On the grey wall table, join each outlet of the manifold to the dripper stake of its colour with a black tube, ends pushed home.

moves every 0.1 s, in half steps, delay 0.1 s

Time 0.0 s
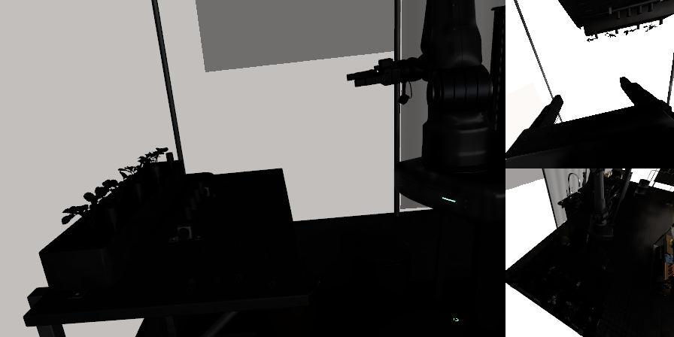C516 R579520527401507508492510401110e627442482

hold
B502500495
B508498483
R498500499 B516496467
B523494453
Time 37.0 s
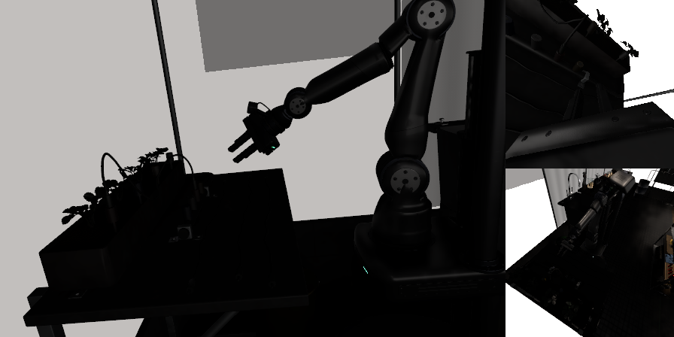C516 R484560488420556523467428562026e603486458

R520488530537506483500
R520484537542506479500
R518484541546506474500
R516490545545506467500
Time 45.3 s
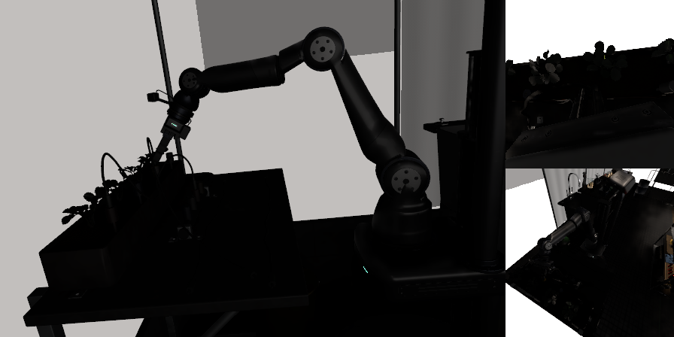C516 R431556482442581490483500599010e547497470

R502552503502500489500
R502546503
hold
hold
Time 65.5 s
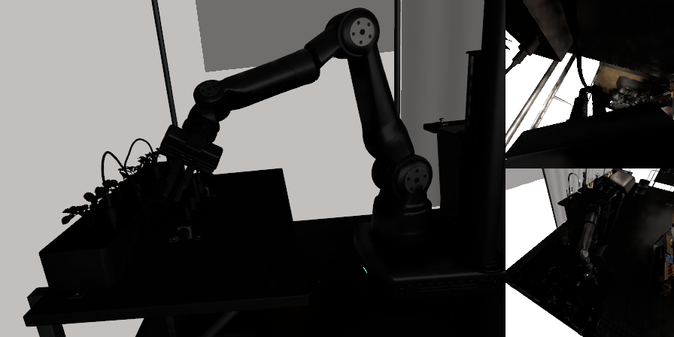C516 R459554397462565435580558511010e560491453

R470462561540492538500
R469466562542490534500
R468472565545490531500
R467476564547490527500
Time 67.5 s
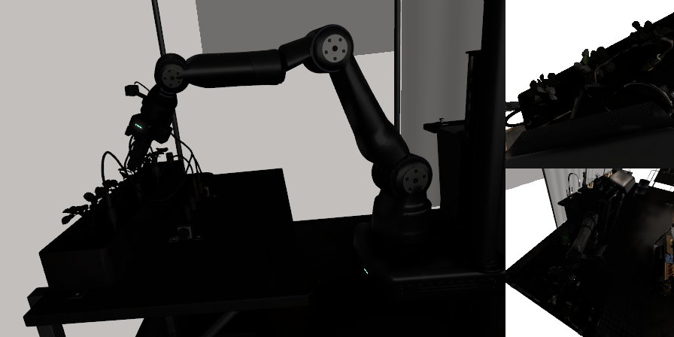C516 R430550445445582513523500597010e546497452

hold
hold
hold
R504512499
R503526498
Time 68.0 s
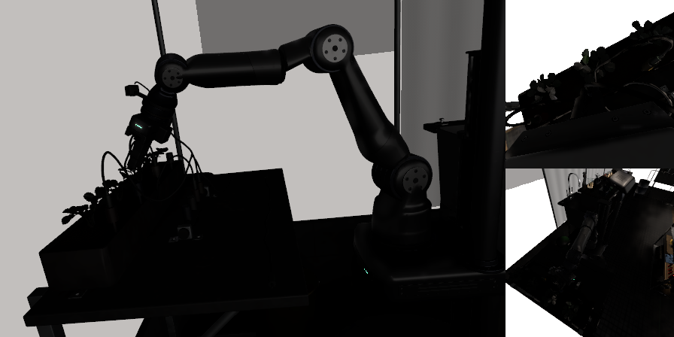C516 R430550445445582513523500597010e546497452

R503526498
R503520500
R502520503499500498500
R501522502498498494500
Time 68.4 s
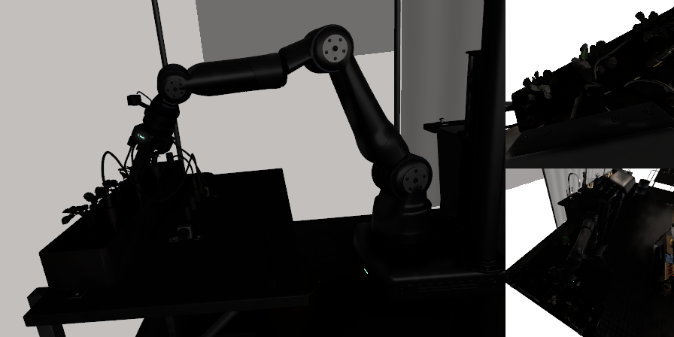C516 R430555444445582513523500597010e546497452

R501518502
R503516500499500496500
hold
hold
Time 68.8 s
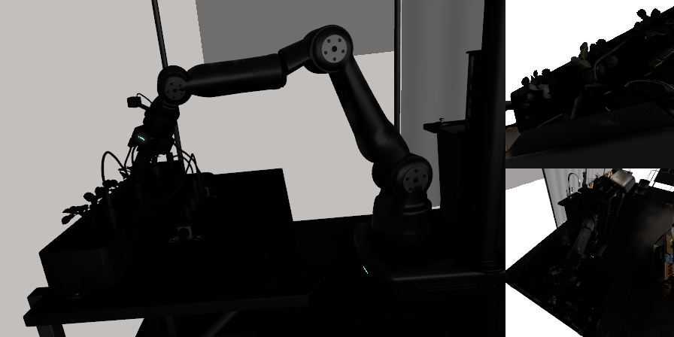C516 R430556444445583512522500597010e545498452

hold
R503526500498500494500
R503538500499500491500
R503546500
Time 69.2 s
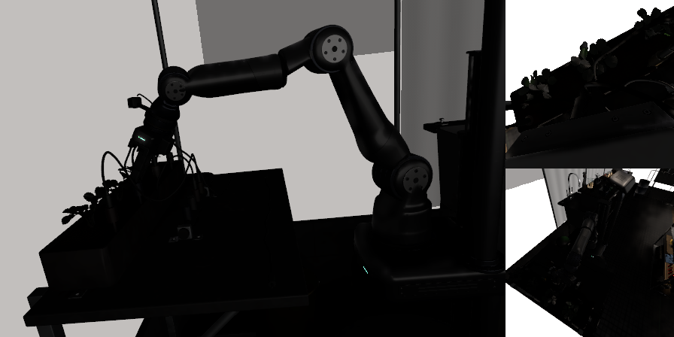C516 R430557444445583512522501597010e545498452

R503544500499500491500
R501546502
hold
hold
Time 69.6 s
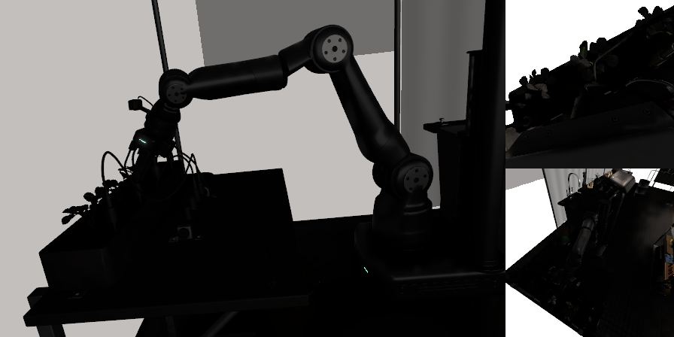C516 R430558444444582512522501598011e545498452

R503542500
R503528500
R504514502500502493500
R504502502500502497500
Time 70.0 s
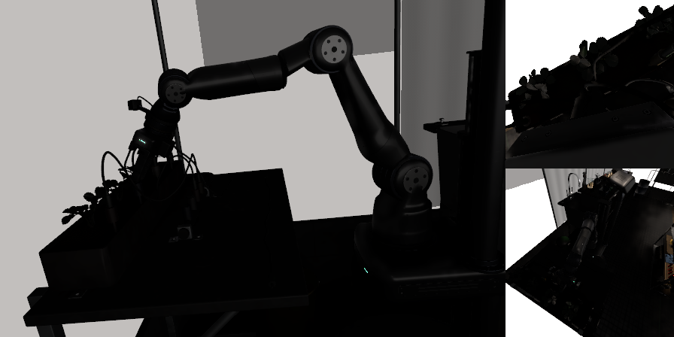C516 R430558444445583512522500598010e545498452

R504492502500500500500
R504490502
hold
hold
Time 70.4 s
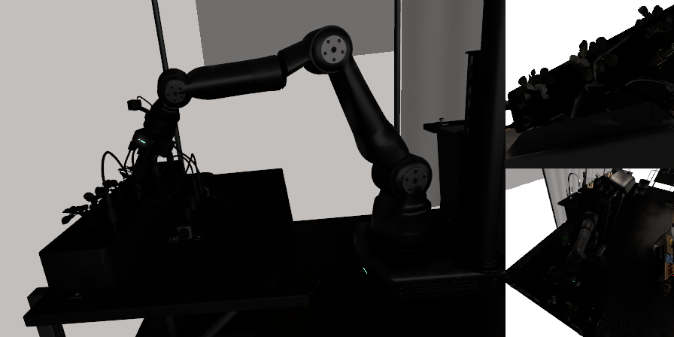C516 R430558444445583512522500598010e545498452

R504490502501500502516
hold
hold
hold
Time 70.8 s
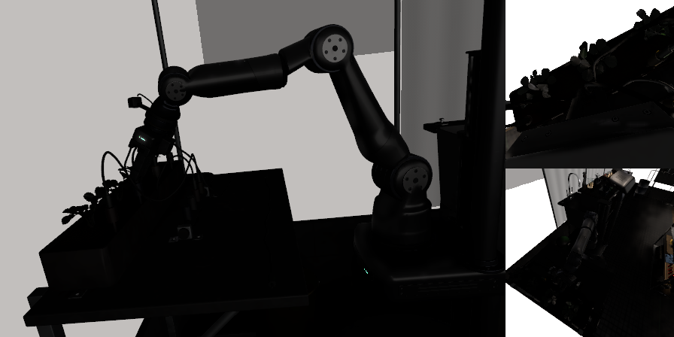C516 R430556444445582513522500598026e546497452

hold
hold
R513496498
R532488494
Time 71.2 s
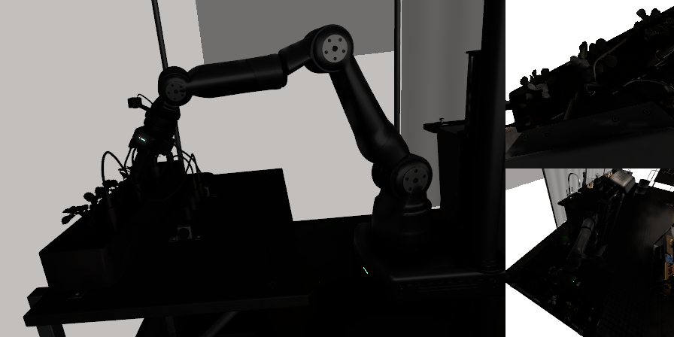C516 R430557444445583513522500598026e546497452

R557476493504498502500
R578472495513492501500
R591470503525484497500
R597474518535478494500
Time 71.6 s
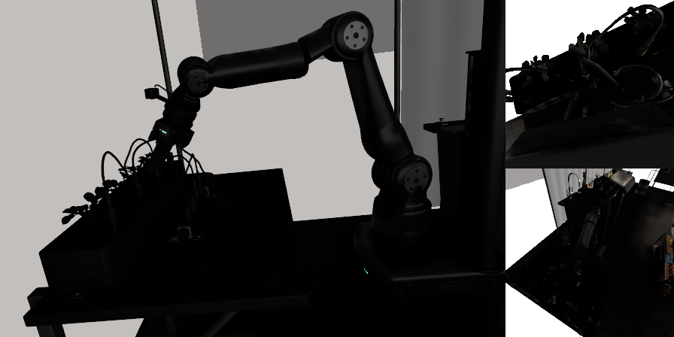C516 R444552443444581516518493598026e556492453

R596480536545474490500
R581488550545474487500
R568494559547474483500
R556498566545476480500
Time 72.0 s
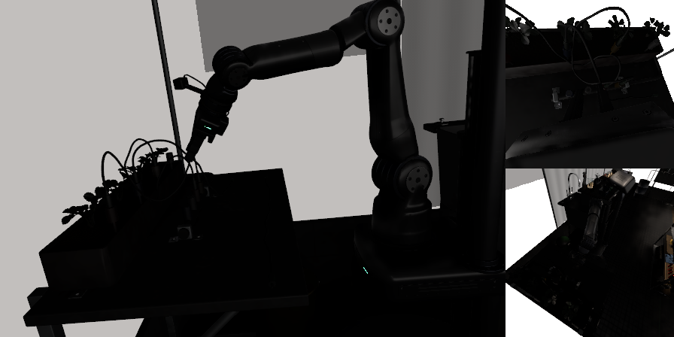C516 R463548451445578531497461592026e574487456

R548502572545476477500
R541504574543476474500
R534506570540478471500
R530510572541480468500
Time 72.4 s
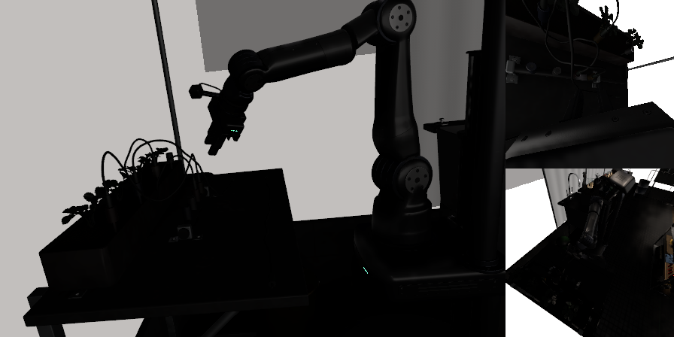C516 R473548466452574547472436572026e581486458

R524512570538480467500
R522514571537480463500
R517514571535482460500
R514516569532484459500
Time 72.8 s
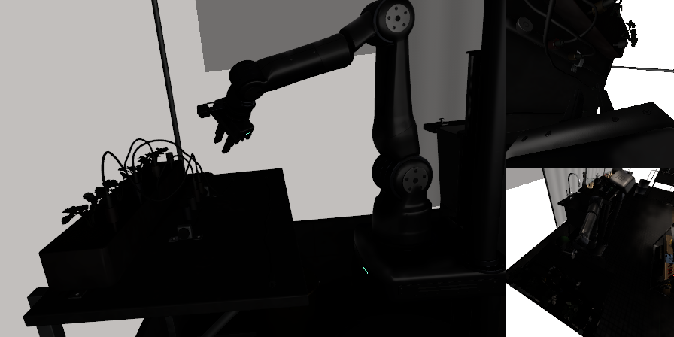C516 R478551482463570561444431545026e581486459

R511520569529484459500
R508524569527484456500
R504528569525484452500
R502530570522486452500
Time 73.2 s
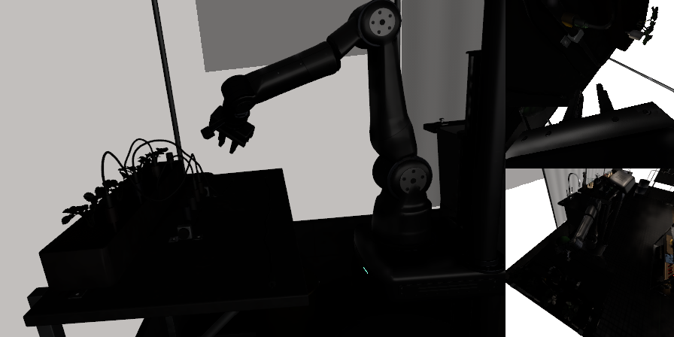C516 R480556497477565572419446523026e574487459

R499534570519488451500
R494542569515488449500
R491550566511488450500
R490554561509490454500
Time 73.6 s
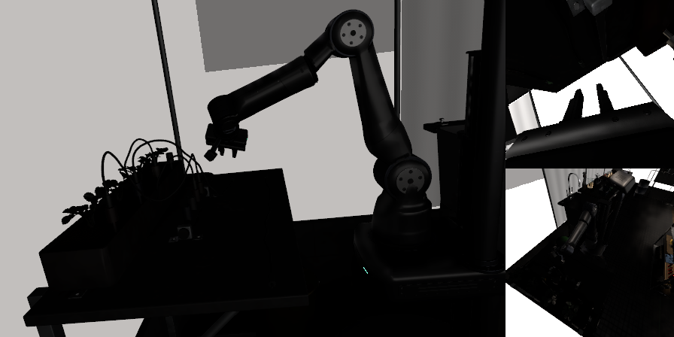C516 R479565512494561579403479509026e560490462

R492554550507492465500
R494550536504496485500
R499536523502500496500
R501514509
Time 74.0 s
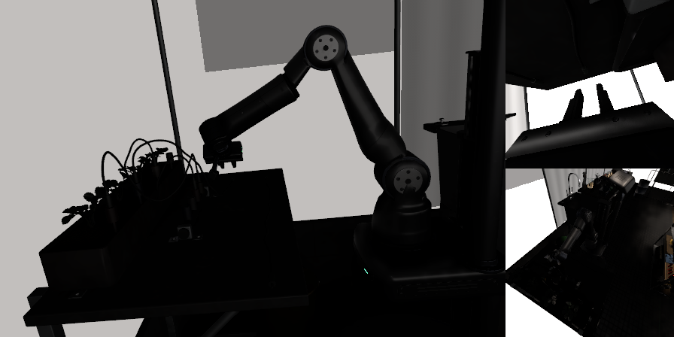C516 R477577522503558581400500504026e547496466

R501502502500500500500
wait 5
R502500499
hold
R500498500
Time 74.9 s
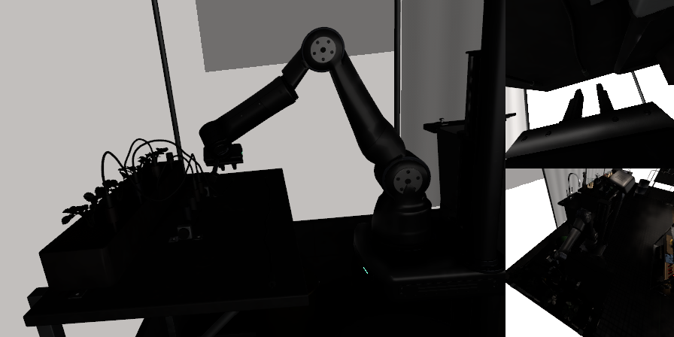C516 R477578523503558581400500504026e546497466

R500498500
R501500502
R503512515
R504522526500504500500
R504530529500506500500
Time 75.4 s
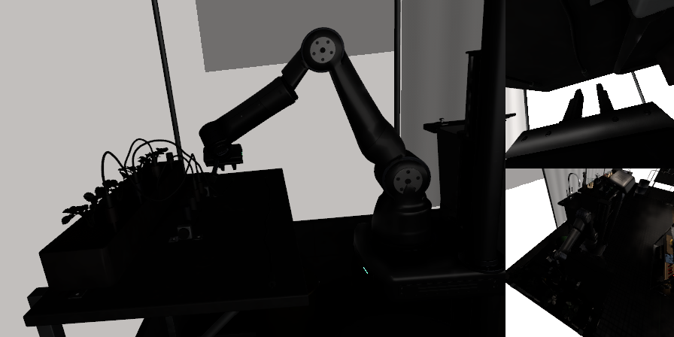C516 R477579524503558581400500504026e545497467

R503534528500504500500
R503532520500502500500
R504528512500502500500
R502522506
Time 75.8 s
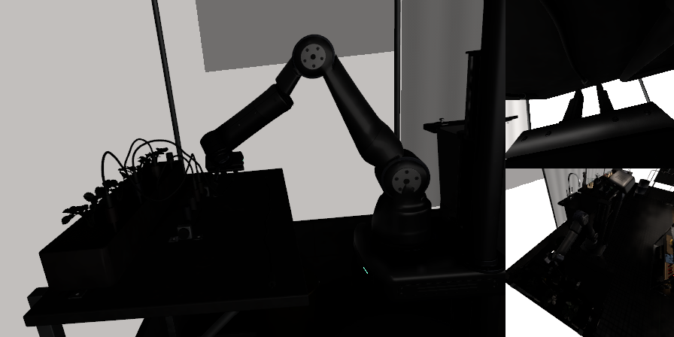C516 R478586530506558581400500507026e541500470

R502516503
R501508502
hold
hold
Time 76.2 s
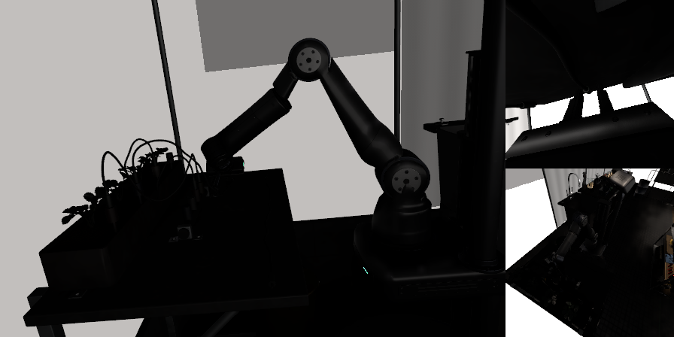C516 R478589530507558581400500508026e539502470

R503504500500500500473
hold
hold
hold
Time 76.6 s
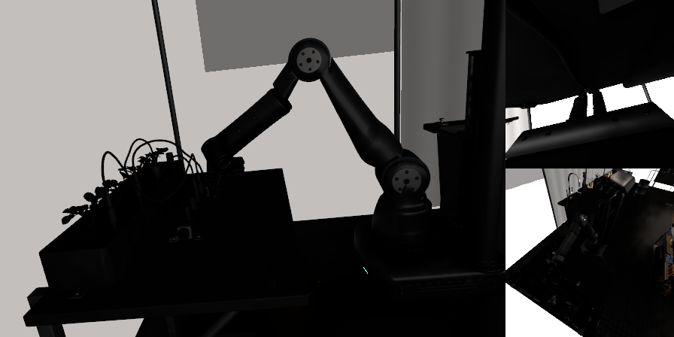C516 R478589530507557582400500508011e539502470

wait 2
R500492500
R500470497498500501500
R502442489498500511500
R502426476497500527500
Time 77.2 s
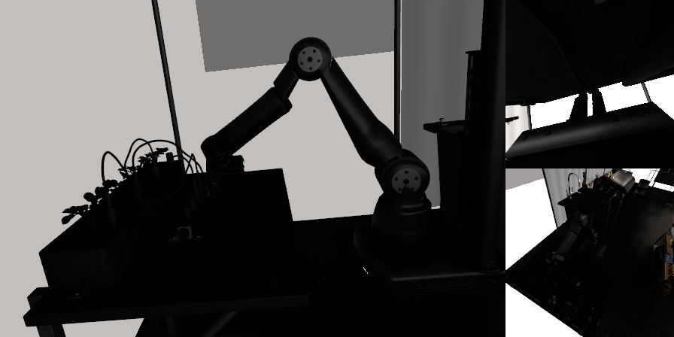C516 R478586530506558581400500508010e541501470

R503424460495498541500
R501430444491498549500
R502438434485500553500
R500450428479500553500
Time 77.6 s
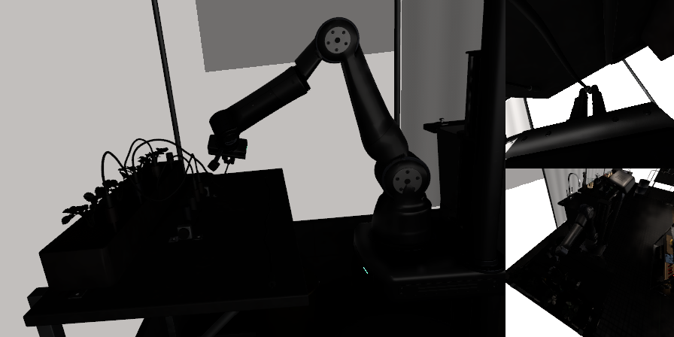C516 R478571522489561579404473508010e557492465

R497460425477502549500
R497468421473502547500
R494474420467502546500
R490478418463504544500
